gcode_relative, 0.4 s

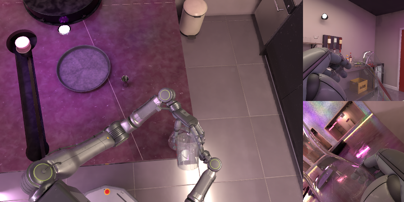R 668 -28 96, -49 85 -18, 87 50 1, 87, tips 19 3 148, 25 107 149, 5 108 149, -15 110 145, -33 110 129. L 621 -87 308, -58 -58 -57, -26 80 -55, 114, tips 17 12 147, 25 -133 144, 5 -123 150, -15 -119 145, -33 -116 126. Camera 271 -93 1479, 32 21 -92, 64 -76 5

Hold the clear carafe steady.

T1 G91 G1 X0.0 Y0.0 Z0.0 A0.0 B0.0 C0.0 S73.8
T1 M100 (thumb) 1.1 -19.6 0.8
T1 M100 (index) 0.8 6.4 -0.6
T1 M100 (middle) 0.0 2.9 0.0
T1 M100 (ring) -0.1 2.6 -0.3
T1 M100 (little) 0.1 1.6 0.1
T2 G91 G1 X-6.2 Y11.0 Z8.3 A0.2 B0.0 C-2.0 S106.9
